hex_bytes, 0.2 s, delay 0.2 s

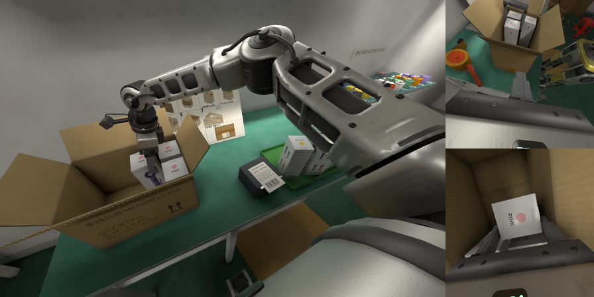R -235 359 320, -19 98 -9, -45 0 89, 80. L -522 246 93, 72 58 39, 48 0 -88, 0. Base. Head -26 44. Camera 522, 0 69 72, 100 0 0

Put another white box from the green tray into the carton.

81D80376F800800800463800800800800800800FF7800800800800800
